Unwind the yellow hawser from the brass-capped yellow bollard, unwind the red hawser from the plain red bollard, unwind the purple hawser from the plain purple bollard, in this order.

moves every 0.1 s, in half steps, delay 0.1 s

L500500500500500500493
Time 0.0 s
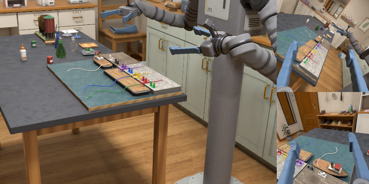C521 R468593759448507415415494552124e580612835 L543585610438511577568459561124e649616595

L493504512500498496500
L483510532498496489478
L469522563497492480500
L454534592494488470465
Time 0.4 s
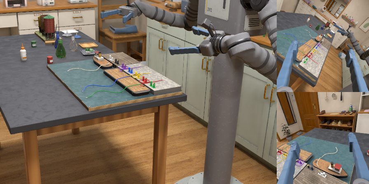C521 R468593759448507415415494552124e580612835 L541586614437515576565456562106e648617595

L444542611495486464500e475514510
L441548621494484461485e461514506
L439552624494484459500e447512503
L439554624494482459486e434510498
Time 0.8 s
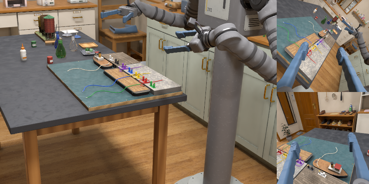C521 R468593759448507415415494552124e580612835 L532594632436530571550447568074e644619596

L439556624492482458500e419508499
L439556624494482461487e402508503
L439556624494484461500e389510511
L441556625494484461487e379510520
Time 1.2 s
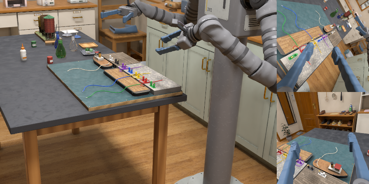C521 R468593759448507415415494552124e580612835 L523603651439547564531440574048e630620597

L441558625493484463500e371508529
L443560626493484463486e368506541
L442568621494484461500e369504550
L444576618494484459495e371492545
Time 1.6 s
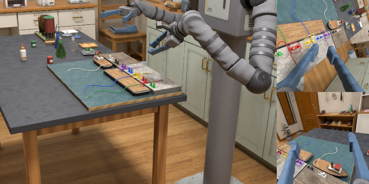C521 R468593759448507415415494552124e580612835 L514612671445561557513438578022e610622603

L448590602494486461500e391476527
L453602583493488467500e415468508
L463606557494490476500e445476503
L470598538496494483500
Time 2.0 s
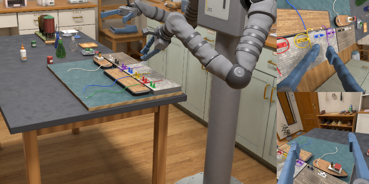C521 R468593759448507415415494552124e580612835 L506627686454572551496440580017e595618606

L481572521
L490544509500498496500
hold
hold
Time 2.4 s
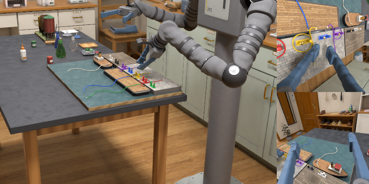C521 R468593759448507415415494552124e580612835 L504636688456575550492441581017e594619608

L500502500
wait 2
L501502503
L500506504
L502510507
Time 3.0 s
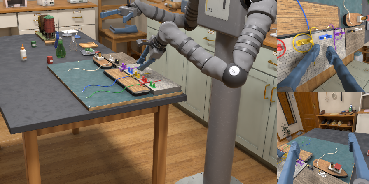C521 R468593759448507415415494552124e580612835 L504636689456575550492441580017e594619608

L501512509
L503512510
L503512510
L503512510
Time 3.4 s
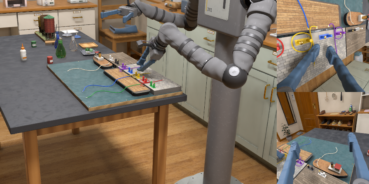C521 R468593759448507415415494552124e580612835 L505638690456575550492441581017e595620609

L503512510
L502514507
L500514504
L499514502
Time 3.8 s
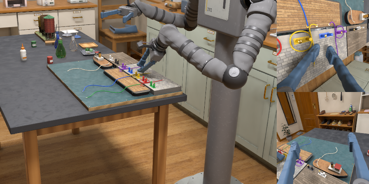C521 R468593759448507415415494552124e580612835 L505640691456575550492441581017e595621610

L500514500
L500514500
L501516498
L500500500
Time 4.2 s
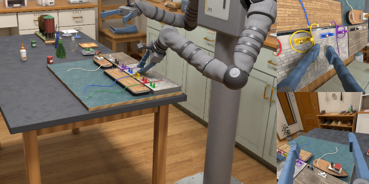C521 R469593759448507415415494552124e580612835 L505641691455574550492441580016e596622611

L500498500
hold
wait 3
L506502502
L513502505
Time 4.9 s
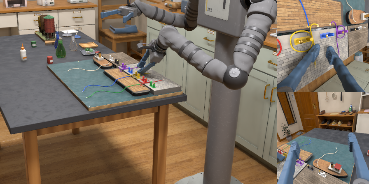C521 R468593759448507415415494552124e580612835 L505641691456575550492441580017e596621610

L532502517
L552502526
L567502537
L575502540e529510496
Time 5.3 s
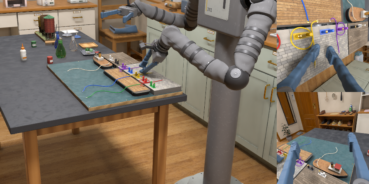C521 R468593759448507415415494552124e580612835 L510641693455575550492441581017e599623610

L565502536e518498486
L549502528e507488477
L530496516e497484480
L522490509e496486481
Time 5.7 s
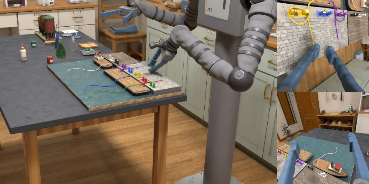C521 R468593759448507415415494552124e580612835 L519641698455575549492441581017e601622608

L545492500e509474461
L573494494e517452434
L571500493e517452434
L547500495
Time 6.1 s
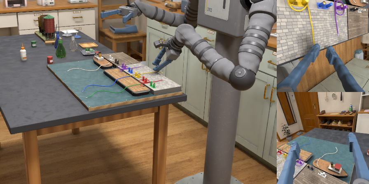C521 R469593759448507415415494552124e580612835 L527640698455575549492442581017e602617600

hold
hold
hold
hold
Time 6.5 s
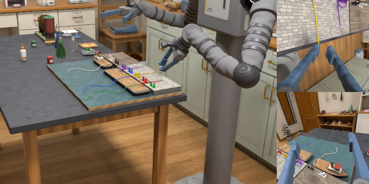C521 R468593759448507415415494552124e580612835 L531640698456575550491441581017e603615598

L504502491
L508506484
L503520493
L496536509e492490493
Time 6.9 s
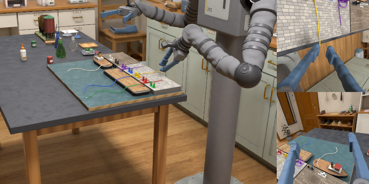C521 R469593759448507415415494552124e580612835 L532641696455575550492441581017e605615597

L489544522e469476490
L489540524e453460482
L492526514e463466484
L495514507e478478489
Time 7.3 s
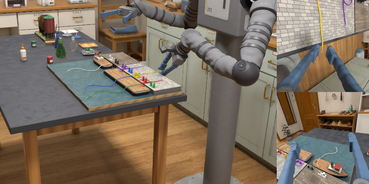C521 R468593759448507415415494552124e580612835 L530647700455575550492441581017e599611595

hold
L500502500500500500483
hold
hold
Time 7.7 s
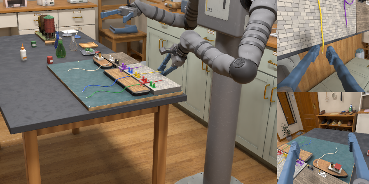C521 R468593759448507415415494552124e580612835 L530648700455575550491441581017e598609594

hold
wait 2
L500498500
L500486500
L496472499
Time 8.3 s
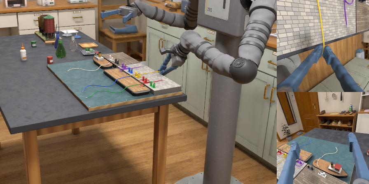C521 R468593759448507415415494552124e580612835 L530648700455575550492441581001e598609594

L490454494
L480442490
L477442487
L476452489
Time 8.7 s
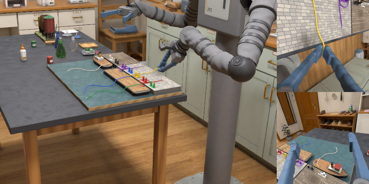C521 R468593759448507415415494552124e580612835 L528641699455574550492441581001e595606593

L484470492
hold
L494494498
L498498499
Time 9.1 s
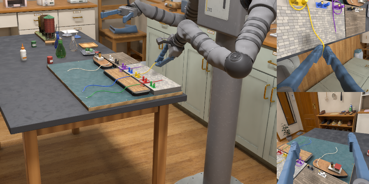C521 R468593759448507415415494552124e580612835 L526636698455575550492441581001e593603593

hold
hold
hold
L480486497
L456470492502500501500
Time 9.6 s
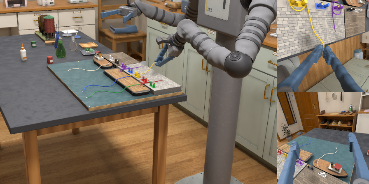C521 R468593759448507415415494552124e580612835 L525636697455575550492441581001e592603593

L420450484e455462500
L395438477504500501500e444452502
L377436463
L371440450503500503500
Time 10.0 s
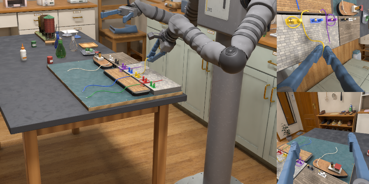C521 R468593759448507415415494552124e580612835 L511628695455574551492440580001e585597593

L373446436
L385450419
L428452397
L481452383
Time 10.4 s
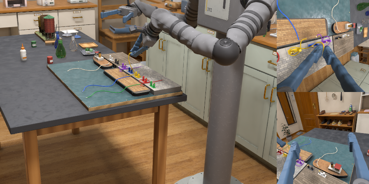C521 R468593759448507415415494552124e580612835 L493620684455573551493440579001e580590592

L540448396
L582444427
L603440482500498500500
L603438533
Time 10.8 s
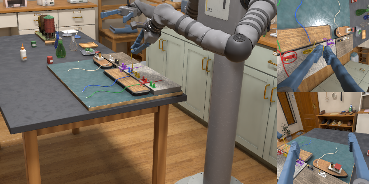C521 R468593759448507415415494552124e580612835 L501611670454573551492439579001e591585582

L563432576502496501500
L512420597501496503500
L457414595502494505500
L417422575503492503500
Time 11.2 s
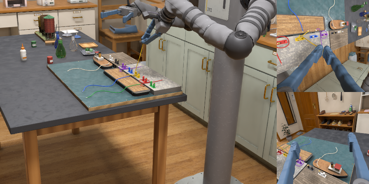C521 R469593759448507415415494552124e580612835 L507600682452572550491439579001e583581585

L387438538504492501500
L370446499504490501500
L363458466503490503500
L359470450503490503500
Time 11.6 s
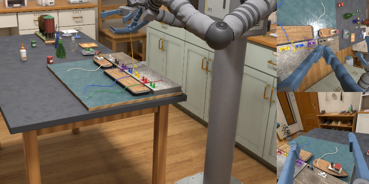C521 R468593759448508415415494552124e580612835 L488591686450571549488438577001e570575593

L360492442502490505500
L360514442502488505500
L366546442502486505500
L374570443502486505500
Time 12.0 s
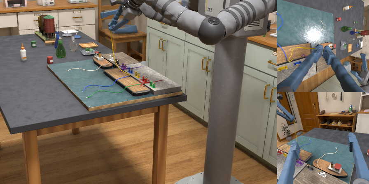C521 R468593759448508415415494552124e580612835 L466591678446569548484436575001e565574599

L384592445502486505500
L391604449500486504500
L402616454500484504500
L413626460500484504500
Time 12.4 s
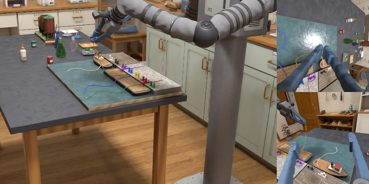C521 R468593759448508415415494552124e580612835 L449606670442568545480435573001e561580607

L426636465500484504500
L439644470500484504500
L455644478500484504500
L472640485500486504500
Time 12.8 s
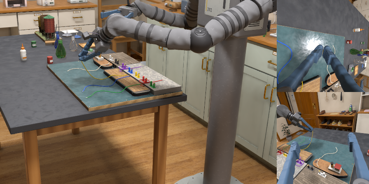C521 R468593759448508415415494552124e580612835 L438627665438567541476434571001e559588616

L484622492499488502500
L491600495499490502516
L494566498
L498536499
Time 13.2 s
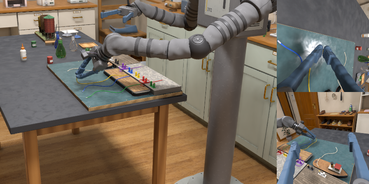C521 R468593759448507415415494552124e580612835 L436643664435566537473434570005e560595622

hold
hold
hold
L500502500
